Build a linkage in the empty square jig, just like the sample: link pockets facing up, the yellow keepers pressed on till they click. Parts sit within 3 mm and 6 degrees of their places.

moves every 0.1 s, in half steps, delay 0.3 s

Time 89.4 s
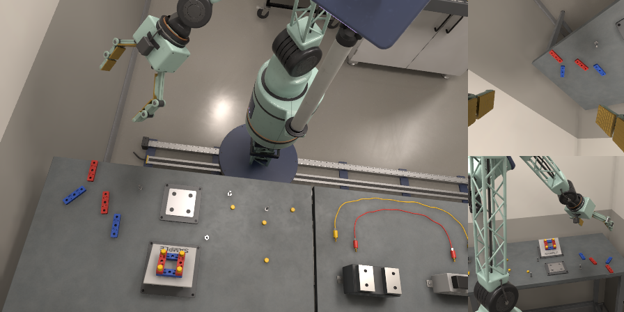C564 R439712394438572468557512419176e569572463

hold
R500496500
R500488500e500488500
R500478500e499476498
R500466500e499464498
R500458500e501460502
R500448500e508458504
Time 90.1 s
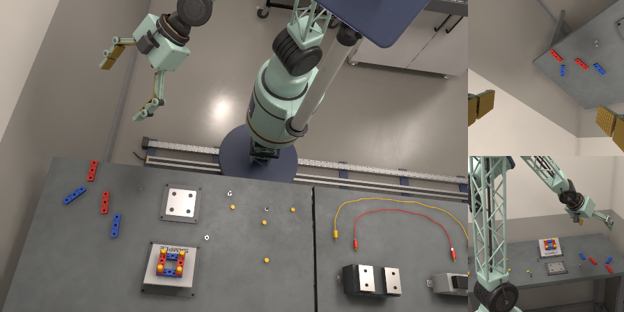C564 R439710394438572468557512419176e569572463

R500450500e505458504
R500452500e503456500
R500456497e500456500
R502454499e501456502
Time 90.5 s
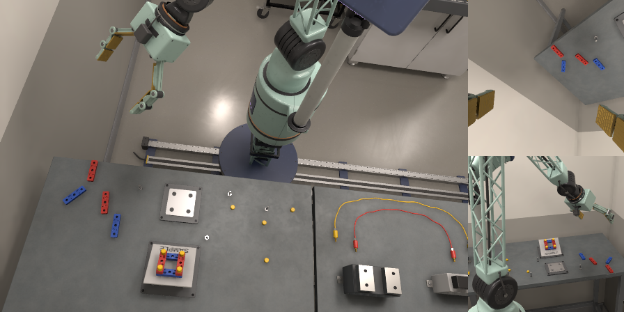C564 R439700394438572468557512419176e570563463

R500454500e501456502
R500454500e500456500
R500456500e500456500
R500454500e501456502
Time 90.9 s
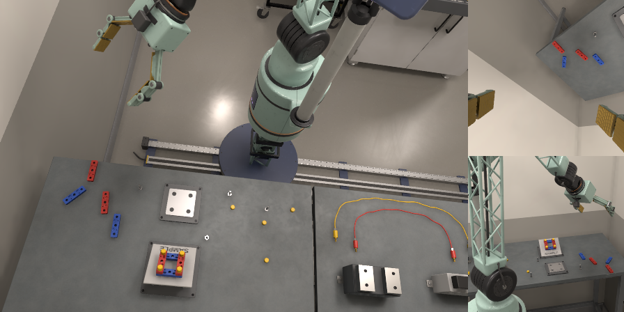C564 R439690394438572468557513419176e570553463

R500456500e500456500
R500456500e500458500
R499456498e500458500
R500456500e500458500
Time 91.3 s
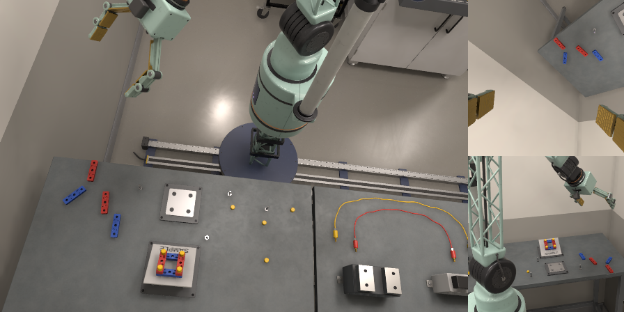C564 R439680394438572468557512418176e570544463

R500458500e500458500
R498458501e500458500
R498464501e496458498
R500474500e491462494
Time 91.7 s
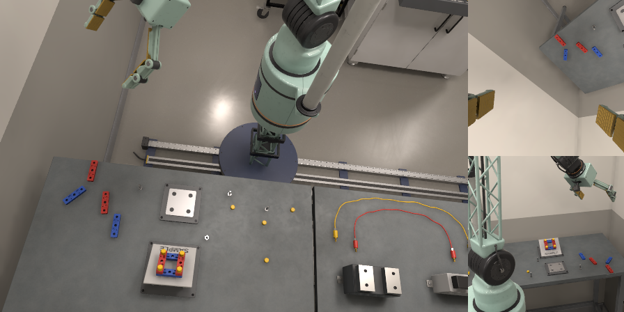C564 R439671394438572468557513419176e570534463

R500486500e492476496
hold
R500502500
hold
